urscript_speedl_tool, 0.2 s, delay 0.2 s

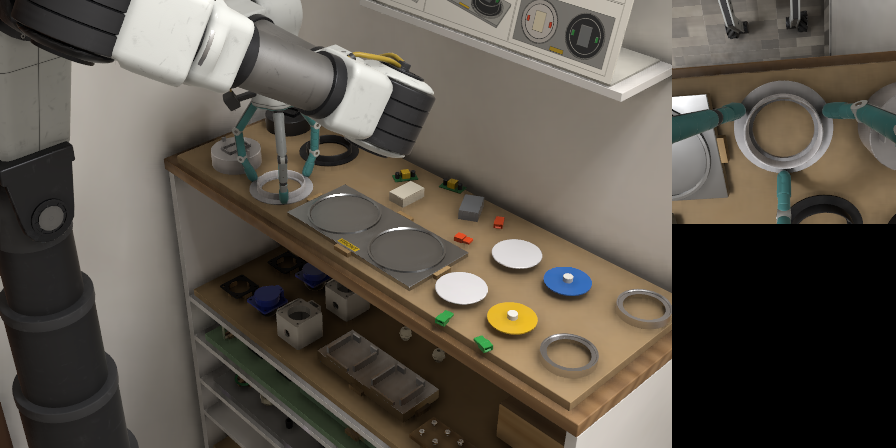R -104 797 1351, 0 100 0, -13 0 99, 87, tips 0 -50 200, 44 25 199, -43 25 199. Base. Camera 1688, -1 55 84, 100 2 0

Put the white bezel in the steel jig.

speedl(in_tool([0.000, 0.000, 0.000, 0.00, 0.00, 0.00]), a=5)
rq_move(145)
set_thumb([0.000, 0.041, 0.000])
set_index([-0.038, -0.021, -0.001])
set_middle([0.036, -0.019, 0.000])
set_base([0.000, 0.000, 0.00])
